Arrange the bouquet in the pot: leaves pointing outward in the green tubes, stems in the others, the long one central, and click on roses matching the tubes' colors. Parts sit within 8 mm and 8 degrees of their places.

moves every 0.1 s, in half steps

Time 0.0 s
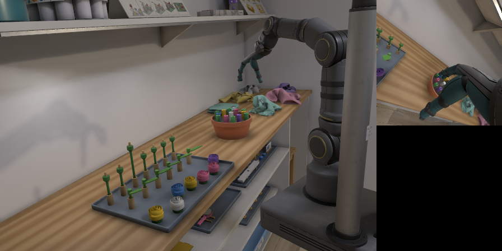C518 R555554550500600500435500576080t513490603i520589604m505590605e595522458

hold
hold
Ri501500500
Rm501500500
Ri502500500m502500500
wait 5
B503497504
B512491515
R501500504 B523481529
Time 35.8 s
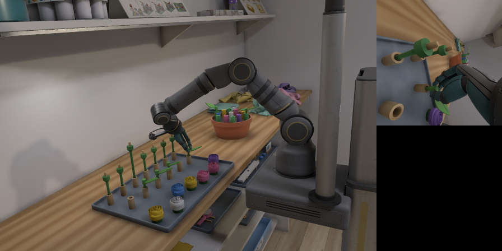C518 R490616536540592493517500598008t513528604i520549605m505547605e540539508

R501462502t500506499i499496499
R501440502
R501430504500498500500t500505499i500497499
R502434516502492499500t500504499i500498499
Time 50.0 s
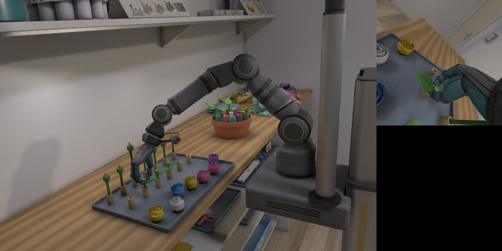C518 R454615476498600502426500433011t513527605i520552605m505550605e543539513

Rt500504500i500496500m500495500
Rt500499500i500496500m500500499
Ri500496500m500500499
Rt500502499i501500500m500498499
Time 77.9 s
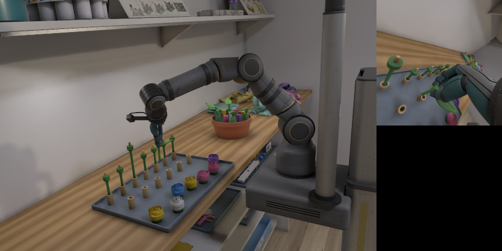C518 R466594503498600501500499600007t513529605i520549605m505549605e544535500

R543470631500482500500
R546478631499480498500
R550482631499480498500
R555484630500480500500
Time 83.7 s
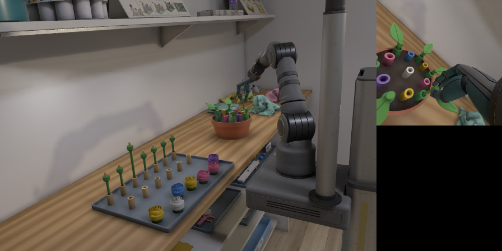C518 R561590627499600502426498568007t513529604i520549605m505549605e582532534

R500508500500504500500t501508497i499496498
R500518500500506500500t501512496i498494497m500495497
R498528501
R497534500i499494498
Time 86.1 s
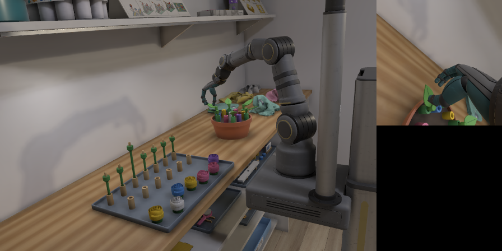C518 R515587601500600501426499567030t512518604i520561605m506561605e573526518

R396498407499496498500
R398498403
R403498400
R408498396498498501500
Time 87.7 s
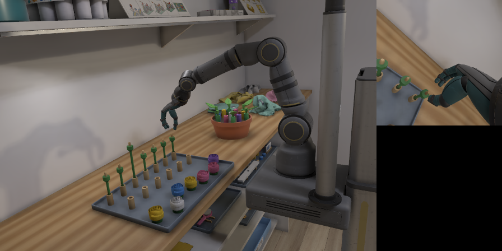C518 R474596549501600501423500564030t512518604i520561605m506561605e565525507

R501512502
R501510502
R501508502
R501508502
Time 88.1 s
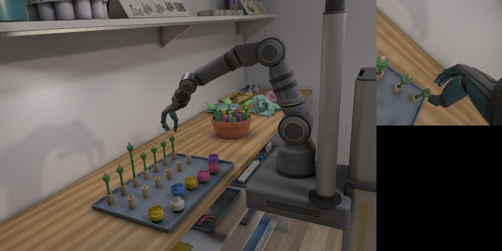C518 R474597549501600501423500564030t512518604i520561605m506561605e565526507

hold
R498504501
hold
hold
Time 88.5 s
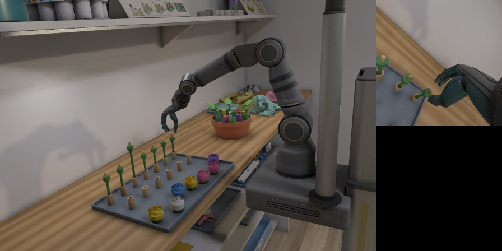C518 R474598549501600501423500564030t512518604i520561605m506561605e564526507

R501500502
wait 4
R501510502
R501522502498500501500
R501532502
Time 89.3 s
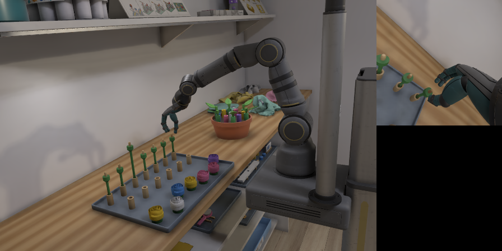C518 R474600549501600500423500564030t512518604i520561605m506561605e564526507

R500536503
R500532503
R501526502t501503500i500498500m500498500
R501516502t501505500i500496500m500495500
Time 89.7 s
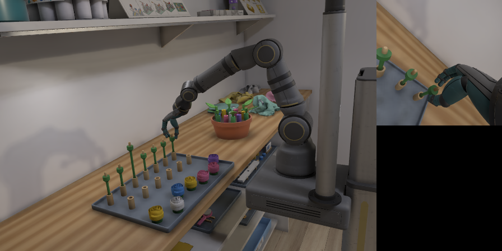C518 R474605549500600500423500564030t512518604i520560605m506561605e562527508

Rt500505500i500496500
R498504501t500505500i500496500m500495500
Rt500504500i500496500m500495500
Rt500504500i500496500m500495500
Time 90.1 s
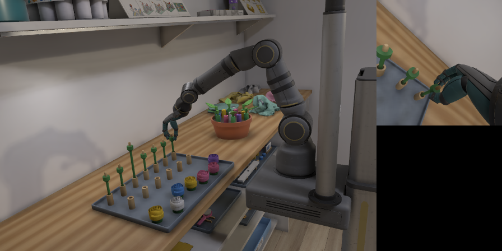C518 R474607549500600500423500564019t513523604i520556605m506555605e562527508

R501500502t500499500i500495500m499500500
Rt500502500i500499500m499499500
Rt501508498i500499499m499497499
Rt501511497i500498499m500495498
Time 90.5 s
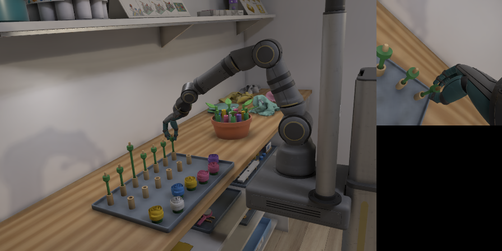C518 R474607549500600500423500564017t513524605i520554605m505554605e562527508

R501496502t501508498m500496499
R500482500t500508498i499496499m500496498
R500460500
R500434503m500495498
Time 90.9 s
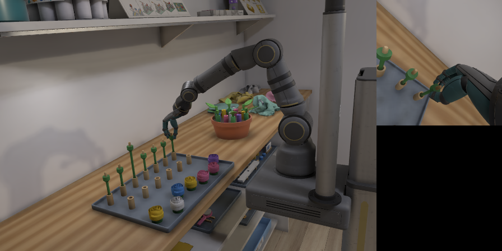C518 R474605549500600500423500564016t513525604i520554605m505553605e563526508

R501416509500502500500
R507412524500506500500
R513414547500510500500t501509498
R525428578500514500500
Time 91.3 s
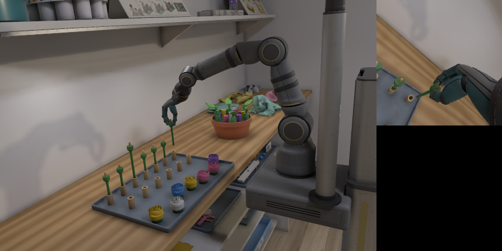C518 R475590552500600500425500566016t513525604i520554605m505553605e566525507

R534438601500516500500t501509497i500495498
R542452615500518500500
R548460620500518500500t500510497i499495499
R555470620502520499500
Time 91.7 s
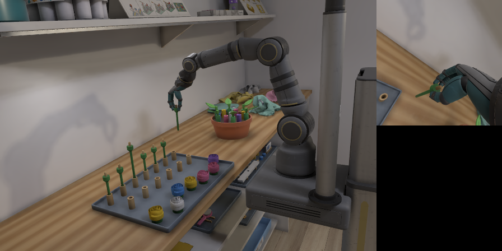C518 R481580570500600500432500573015t513525604i520554605m505553605e566526510

R560474620502520499500
R564476616502520499500
R570476614500518500500
R575476611500518500500
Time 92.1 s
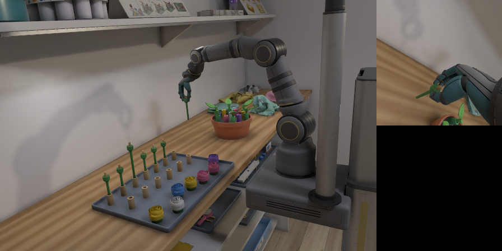C518 R492576590501600500441500581015t512525604i520554605m505553605e566527515

R580476607500518500500t501510497m500494498
R584476602500518500500t501511497
R589476599502520499500
R593478594502520499500
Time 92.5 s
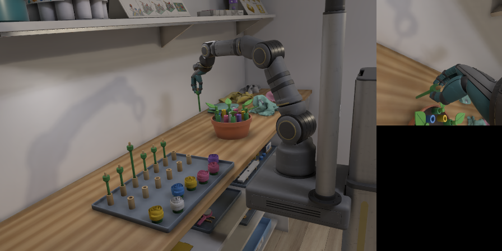C518 R507572608501600500450500587015t513525604i520554605m505553605e566529522

R595478590502520499500
R595482583501518502500
R592488575500516500500
R584498563500514500500
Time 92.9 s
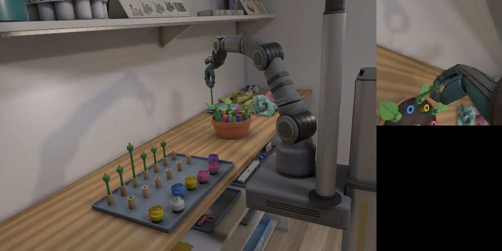C518 R523569623500600500460500592015t513525604i520554605m505553605e567532528

R572506554502512499500
R558516540502510499500
R542524529502508499500
R526526516
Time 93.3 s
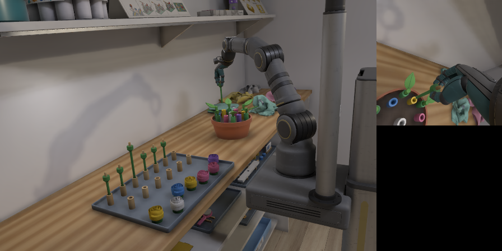C518 R534570630501600500465500594015t513525604i520554605m505553605e569533532

R513526508500504500500
R505520504
R501516502
R498514501
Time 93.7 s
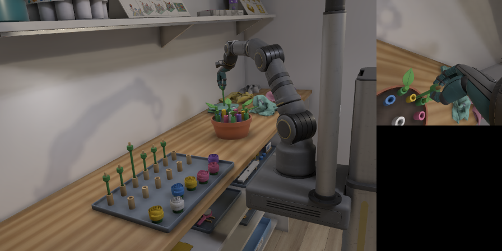C518 R536575631501600500468500595015t513525604i520554605m505553605e569533532

R498510501
R499510498
R500508500
hold
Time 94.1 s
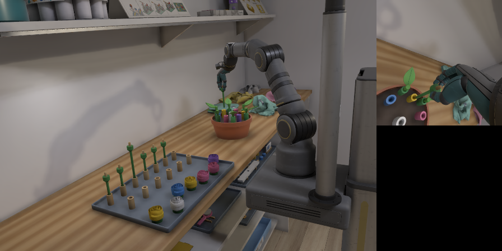C518 R536576631501600500468500595015t513525604i520554605m505553605e569533532

R498502501
hold
hold
R499504498502500503500
R499508498503500505500
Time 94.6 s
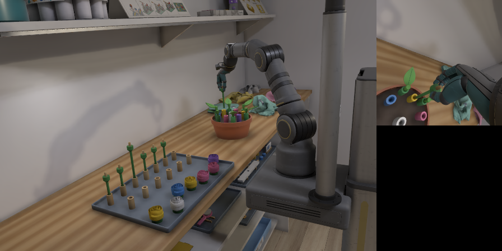C518 R536577631501600501468499595015t513525604i520554605m505553605e569533532

R500512497502500506500t502511497i499494498
R499514498
R500516500
R498516501
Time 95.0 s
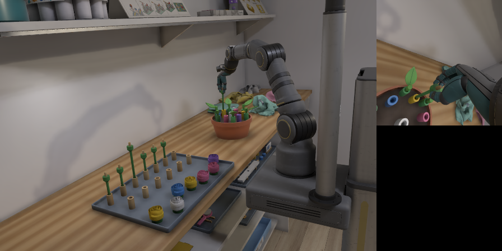C518 R536579631498600502468498595015t513525604i520553605m505553605e570533531

R500514500
R500512500
hold
hold
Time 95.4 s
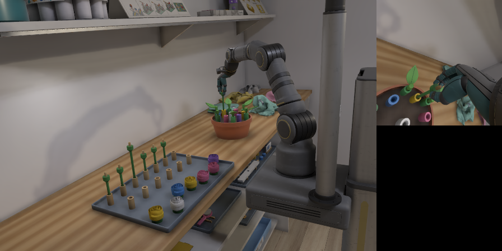C518 R536582631498600502468498595015t513525604i520553605m505553605e570533531

hold
hold
R500508500
R500516500
R500526500
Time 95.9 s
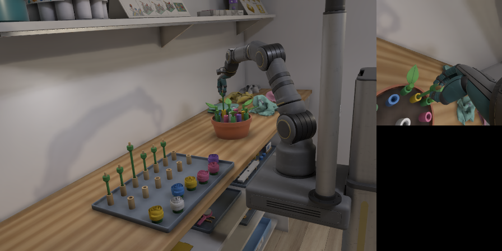C518 R536583631498600502468498595015t513525604i520553605m505553605e570533531

R498532501
R498530501
R500526500t500508498i500496499m500496498
R500518500t500503500i500499500m500499500
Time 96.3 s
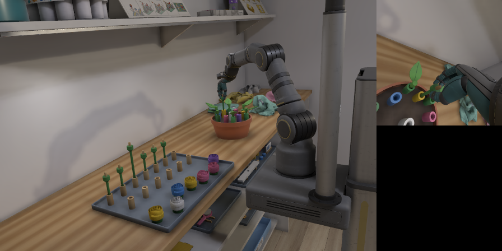C518 R536588631498600502468498595015t513525604i520553605m505553605e570533532

R500512500t500499500i500501500m500501500
Rt500499500i500501500m500501500
R498498501t500498500i500502500m500502500
R500482500t500498500i500503500m500503500
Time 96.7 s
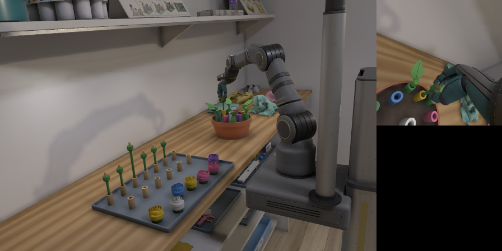C518 R536589631498600502468498595019t513523605i520555605m505555605e570533532

R497466500t500495500i500506500m500507500
R491454494
R481454487500498500500
R454464469500494500500m500501500
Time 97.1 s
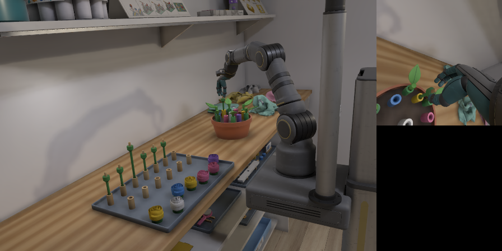C518 R535583630498600502467498594030t513519605i520561605m505561605e570532531

R429478452500490500500
R406496432499486498500
R396506422499482498500
R392512412499482498500
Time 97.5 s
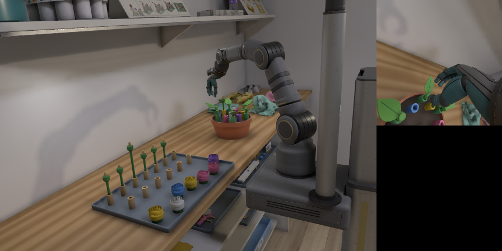C518 R521581620498600501460498592030t513518605i520561605m505561605e567530526

R394514408500482500500
R399516405500482500500
R403516400500480500500
R408516396499480498500
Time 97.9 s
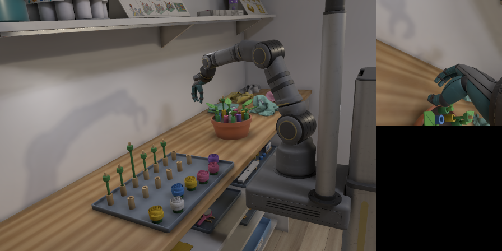C518 R503584604499600502451498587030t513518605i520561605m505561605e565528519

R412516393499482498500
R417516389499482498500
R421516387500482500500
R426516384500480500500
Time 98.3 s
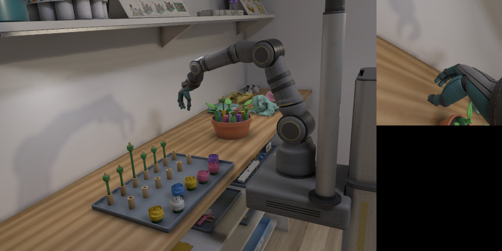C518 R488586585499600501441499581030t513518605i520561605m505561605e564527514

R430516380499482498500
R435516377499482498500
R440516376499482498500
R447516379497482500500
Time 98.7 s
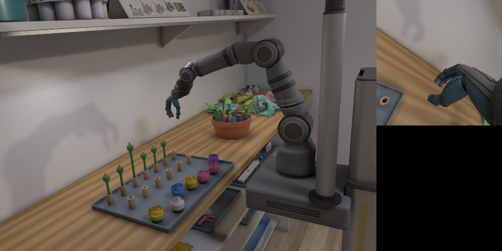C518 R476589564500600501433499574030t513518605i520561605m505561605e563526509

R453514384497482500500
R461514396499484498500
R469514407500486500500
R476514424500490500500
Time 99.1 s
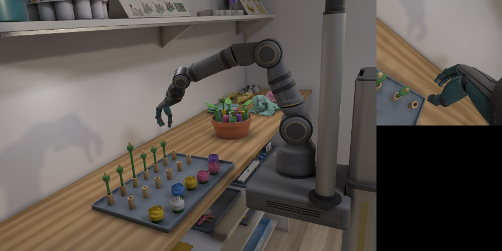C518 R468592545501600501426500567030t513518605i520561605m505561605e562526506

R482514439500492500500
R487514458
R493516473
R498516487
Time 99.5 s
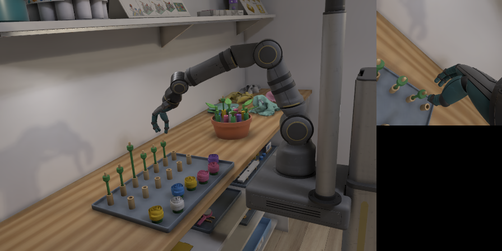C518 R466594536501600501423500564030t513518605i520561605m505561605e561527504

R500514497
R501512502
R500510503
R500510503
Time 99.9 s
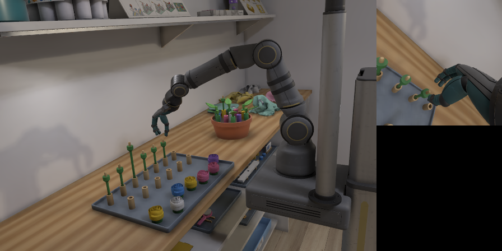C518 R466597536501600501423500564030t513518605i520561605m505561605e561527504

R500508503
R501506502
hold
R500502500
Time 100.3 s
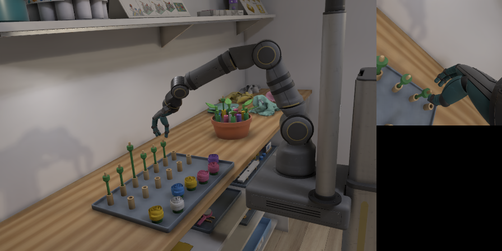C518 R466598536501600501423500564030t513518605i520561605m505561605e560527504

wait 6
R502498503
hold
hold
hold
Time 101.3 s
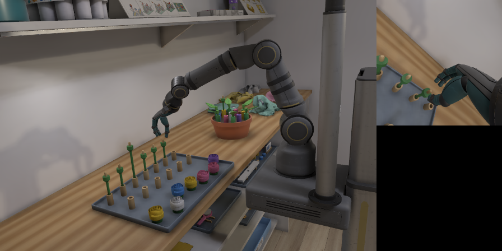C518 R466598536501600501423500564030t513518605i520561605m505561605e560527504

hold
R501512502498500501500
R501524502
R501534502
R500536500
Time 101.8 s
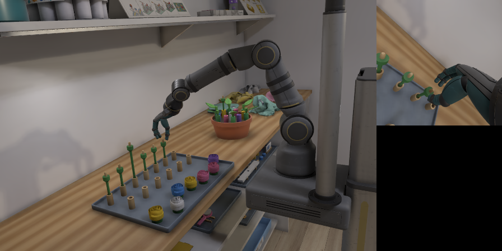C518 R466601536500600500423500564030t513518605i520561605m505561605e559527504

R500532500
R501526502t500503500i500497500m500497500
R500516503t500505500i500495500m500495500
R500510503t500505500i500495500m500495500
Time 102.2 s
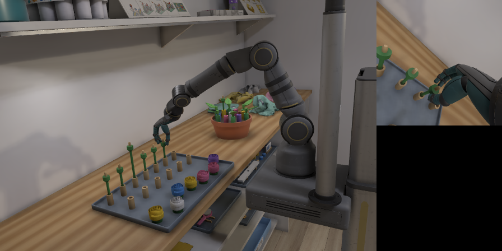C518 R466606536500600500423500564026t513520605i520559605m505559605e558528504

Rt500505500i500495500m500495500
Rt500504500i500495500m500495500
Rt500504500i500495500m500495500
Rt500501500i500499500m500499500
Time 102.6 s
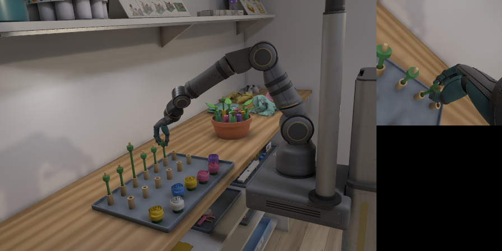C518 R466607536500600500423500564017t513524605i520554606m505554606e557528504

Rt500506498i499498499m500498499
R501496502t501511497i499496499m500496498
R501480502t501513496i499494498m500494497
R501460502
